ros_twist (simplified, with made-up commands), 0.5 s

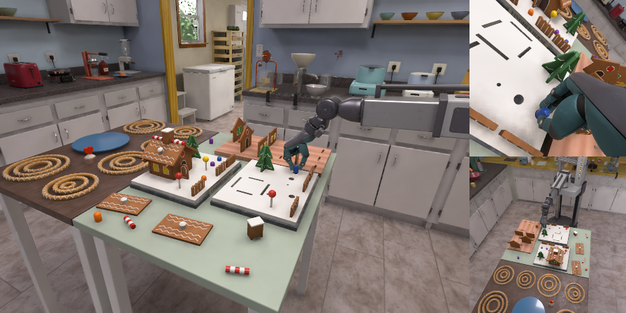R 734 166 35, -13 -7 -99, 93 34 -15, 11, tips 15 34 122, 24 60 122, 6 61 123, -8 29 65, -17 31 57. Base. Camera 272 908 452, 66 -63 -41, -69 -73 1

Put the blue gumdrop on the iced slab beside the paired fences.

twist: {linear: {x: 0.003, y: 0.000, z: -0.009}, angular: {x: 0.02, y: -0.07, z: 0.00}}
gripper: {position: 0.000}
thumb: {thumb_x: 0.000, thumb_y: 0.000, thumb_z: 0.000}
index: {index_x: 0.000, index_y: 0.000, index_z: 0.000}
middle: {middle_x: 0.000, middle_y: 0.000, middle_z: 0.000}
ring: {ring_x: 0.000, ring_y: 0.000, ring_z: 0.000}
little: {little_x: 0.000, little_y: 0.000, little_z: 0.000}
cmd_vel: {linear: {x: 0.000, y: 0.000}, angular: {z: 0.000}}
